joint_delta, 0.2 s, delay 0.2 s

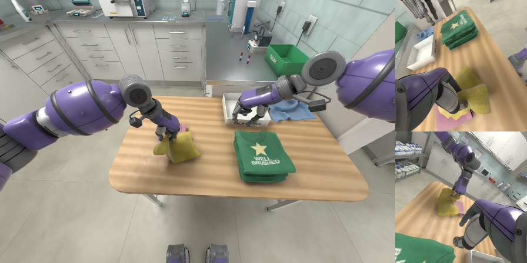R joints 113 64 -93 110 112 -50 -39, 464 -154 981, 3 8 -100, 26 96 9, 17, tips 15 25 124, 15 69 126, 7 44 74, -10 40 66. L joints 88 45 -71 107 77 -77 -17, 452 122 889, -8 31 -95, -24 92 32, 0, tips 16 -36 124, 17 -56 125, 7 -45 63, -10 -43 56. Torso joints 434. Base. Head 0 52. Camera 160 0 1310, 62 0 -78, 0 -100 0

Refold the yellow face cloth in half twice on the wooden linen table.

R495518507502514493481501t500500500i500500500m500500500r500500500 L537434468463478422537500t501483494i502515494m500500500r500500500 B500500500
